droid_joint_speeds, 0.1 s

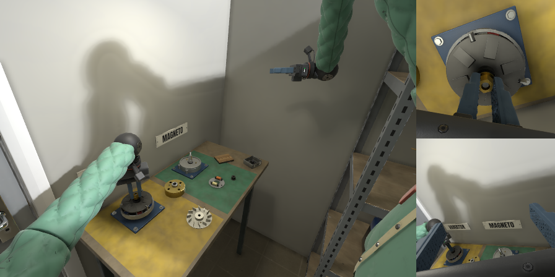R joints 146 -9 131 129 116 105 -133, 663 -411 518, 80 59 -7, 58 -80 -14, 110. L joints 64 41 -69 96 71 -95 30, 819 206 93, 0 0 -100, 35 94 0, 16. Torso joints 742. Base. Camera 232 433 624, 62 -64 -44, -70 -71 4

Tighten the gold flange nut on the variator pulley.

[0.00, 0.00, 0.00, 0.00, 0.00, 0.00, 0.00, 0.00, 0.09, 0.02, -0.13, 0.00, 0.06, 0.07, -1.89, 1.00, 0.000, 0.000, 0.000, 0.00]
